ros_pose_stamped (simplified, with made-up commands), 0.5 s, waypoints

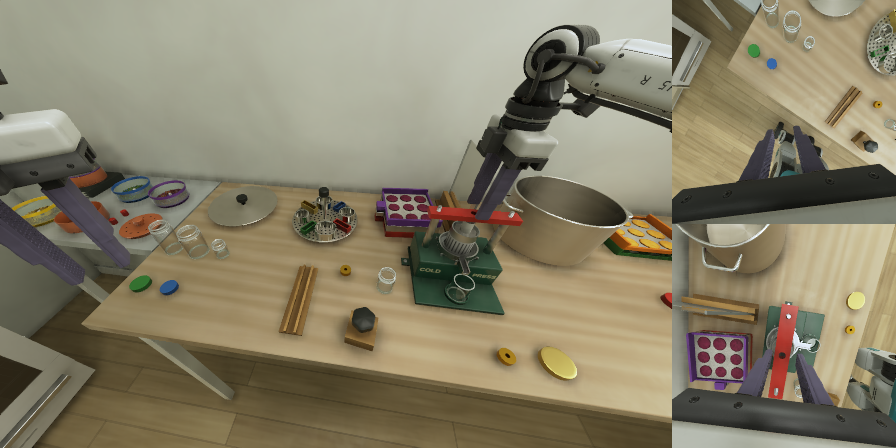R 539 -305 214, 1 0 -100, -99 13 -1, 44. L 333 302 277, 0 0 -100, 57 -82 0, 36. Base. Head 0 41. Camera 154 0 501, 75 0 -66, 0 -100 0
right_pose: {position: {x: 0.5386, y: -0.3054, z: 0.2136}, orientation: {x: -0.661, y: 0.751, z: -0.002, w: 0.002}}
right_gripper: {position: 0.0439}
left_pose: {position: {x: 0.3329, y: 0.3016, z: 0.2770}, orientation: {x: 0.954, y: 0.299, z: 0.001, w: 0.001}}
left_gripper: {position: 0.0358}
base: {forward: 0.0000, left: 0.0000, turn_left: 0.000}
head: {pan: 0.001, tilt: 0.722}

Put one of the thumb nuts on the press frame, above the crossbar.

right_pose: {position: {x: 0.4551, y: -0.3175, z: 0.2204}, orientation: {x: -0.757, y: 0.654, z: 0.000, w: -0.001}}
right_gripper: {position: 0.0479}
left_pose: {position: {x: 0.3326, y: 0.3016, z: 0.2772}, orientation: {x: 0.954, y: 0.299, z: 0.001, w: 0.000}}
